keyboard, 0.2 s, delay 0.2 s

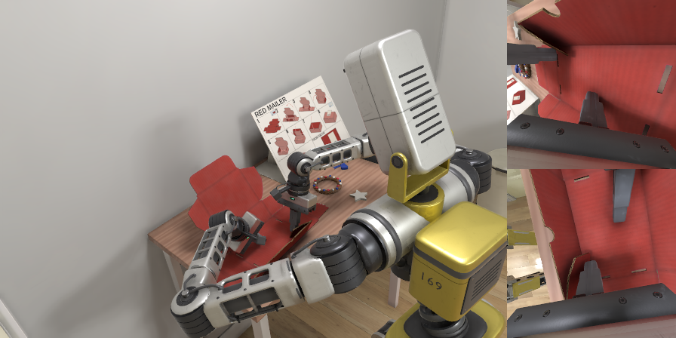R 25 805 923, -17 97 -19, -75 0 66, 0. L -79 827 906, 42 78 47, -65 62 -45, 0. Base. Camera 843, -7 53 85, 99 12 0

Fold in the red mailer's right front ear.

R> d7 r5 w29
